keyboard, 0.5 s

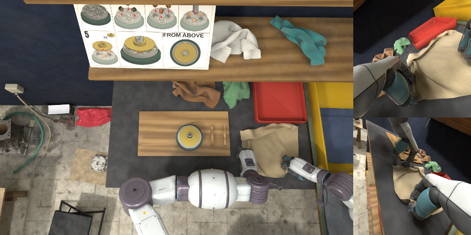R 524 1192 66, -2 100 2, -69 -3 73, 1, tips 23 52 149, 30 72 152, 6 75 152. L 315 1189 100, 1 100 0, 7 0 -100, 38, tips 21 -29 153, 30 -86 154, 5 -87 155. Base. Camera 1209, 0 97 26, 100 0 0

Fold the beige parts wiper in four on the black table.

R> a2 w2 x1 thumb 1 4 -1 index -1 -5 -1 middle 0 -4 -1
